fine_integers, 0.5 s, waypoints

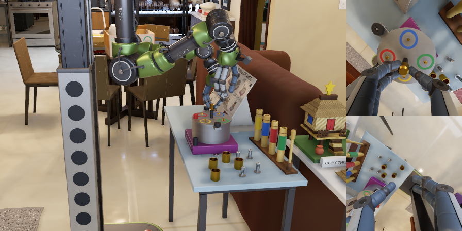R 411 -281 1122, 0 0 -100, -71 -71 0, 34, tips 0 -27 145, 12 25 147, -12 25 146. L 437 74 952, -7 7 -100, 74 -67 -9, 12, tips 0 16 145, 12 -15 146, -12 -13 146. Base. Camera 103 -1559 1501, 9 94 -34, 100 -9 1
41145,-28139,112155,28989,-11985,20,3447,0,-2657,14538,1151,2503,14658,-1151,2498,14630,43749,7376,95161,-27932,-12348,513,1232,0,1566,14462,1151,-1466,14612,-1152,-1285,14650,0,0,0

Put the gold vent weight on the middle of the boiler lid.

41153,-28133,112151,28992,-11986,15,3466,0,-2697,14585,1151,2543,14713,-1152,2500,14635,43739,7315,94285,-27934,-12353,516,4,0,1356,14360,1152,-1266,14511,-1151,-1085,14549,13,6,0
